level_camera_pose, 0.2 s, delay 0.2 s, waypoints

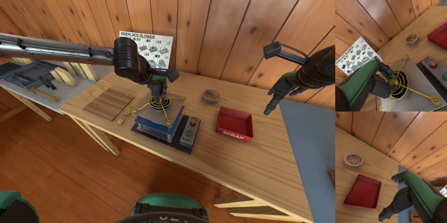R 349 267 277, 0 100 0, 63 0 78, 96, tips 15 -12 123, 21 106 124, 4 106 125, -13 107 122, -28 104 102. L -36 299 341, 0 100 2, -38 2 -92, 13, tips 15 -32 124, 24 -60 125, 6 -60 125, -9 -40 62, -20 -40 56. Base. Head 4 41. Camera 487, -1 75 66, 100 1 0
R587567319500600500563500578096t500500500i500500500m500500500r500500500l500500500 L491575335500600502462502408013t500500500i500500500m500500500r500500500l500500500 B500500500 E500500

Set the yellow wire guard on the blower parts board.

L491573335500600501460501408000t501486495i499508497m500507497r500500497l500500499
